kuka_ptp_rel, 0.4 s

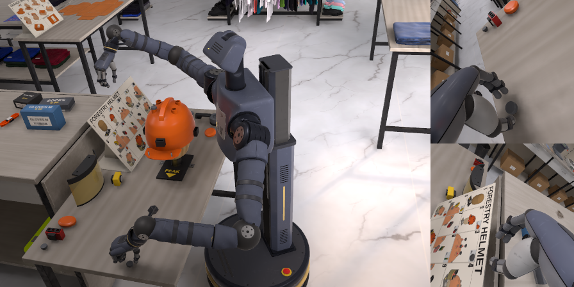R joints 98 74 -65 79 106 -91 -30, 512 -458 327, 0 0 -100, 76 64 0, 33, tips 15 23 124, 24 70 125, 7 71 125, -10 40 66, -21 40 59. L joints 31 53 -24 95 68 -65 -13, 572 335 39, 3 -2 -100, -86 51 -3, 38, tips 14 -20 124, 23 -73 125, 6 -73 126, -10 -41 66, -22 -39 59. Torso joints 594. Base. Camera 437 1343 1163, -17 -80 -58, -96 27 -9

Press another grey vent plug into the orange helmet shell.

R: GRIP(32.4)
L: PTP_REL {A1 -1.29, A2 -0.67, A3 -0.38, A4 -1.01, A5 -0.62, A6 1.80, A7 -0.91}
L: GRIP(37.8)
